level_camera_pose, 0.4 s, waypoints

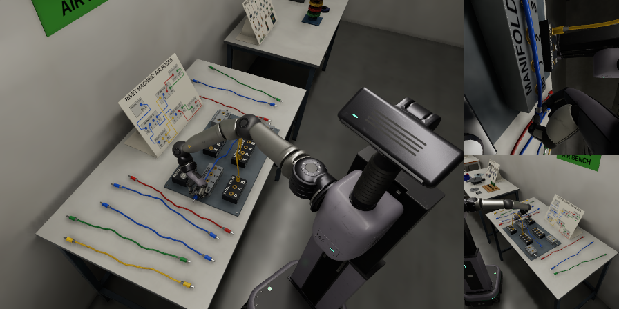R -100 1081 701, -20 83 -52, 93 0 -36, 2, tips 17 28 91, 16 49 91, 5 37 55, -8 34 49. Base. Camera 1118, 3 76 65, 100 -4 0
R475770425480583448593500464002t500500500i500500500m500500500r500500500 B500500500

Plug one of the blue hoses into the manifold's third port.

R475770425480583448593500463005t500497500i500502500m500500501r500500501
